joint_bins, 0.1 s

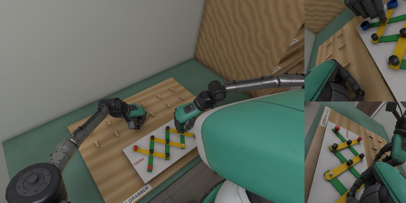R joints 122 78 -123 134 93 -42 -13, 388 -154 855, 0 0 -100, 43 90 0, 3, tips 16 32 124, 16 56 126, 7 45 63, -10 42 56, -22 42 51. L joints 100 27 -102 83 114 -46 -41, 533 -28 825, 1 0 -100, -8 100 0, 3, tips 15 -32 124, 16 -56 125, 7 -43 71, -10 -40 63, -21 -39 57. Torso joints 191. Base. Camera 109 220 1502, 54 -41 -73, -59 -81 2

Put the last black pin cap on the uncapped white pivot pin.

128 128 128 128 128 128 128 0 128 124 129 127 132 130 128 128 128 128 128 128 128 128 128 128 128 128 128 128 128 128 0 128 128 128 128 128 128 128 128 128 128 128 128 128 128 128 128 128 128 128
